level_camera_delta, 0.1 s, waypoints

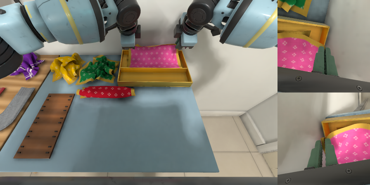R 176 296 476, -1 86 51, -1 51 -86, 8. L -37 294 469, 1 86 52, -1 -52 86, 1. Base. Head 0 54. Camera 374, 0 81 58, 100 0 0

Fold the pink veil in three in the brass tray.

R500510490500500500497 L500510490499500500499 B499501500 E498500
